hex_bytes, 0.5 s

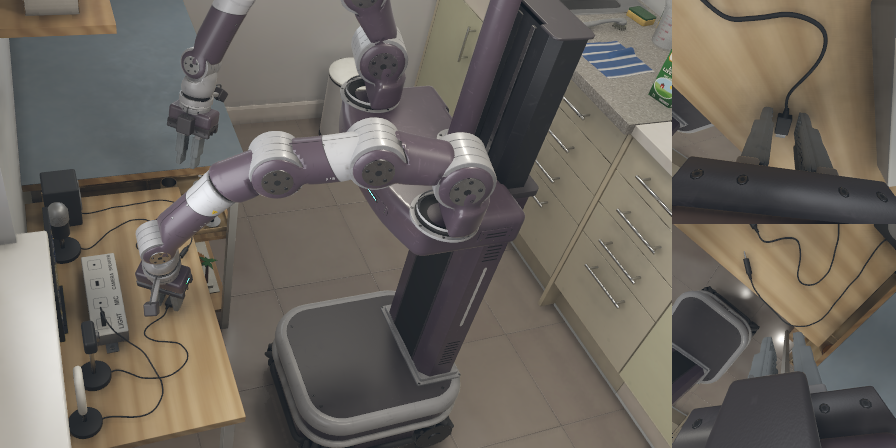R -166 1030 1229, -7 97 -21, -94 0 33, 22. L -162 1175 954, 6 97 22, -97 0 25, 27. Base. Camera 1806, 11 69 72, 99 -15 0

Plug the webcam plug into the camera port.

800800800800800800C417FA80A7EE80380D80EFFF800800800
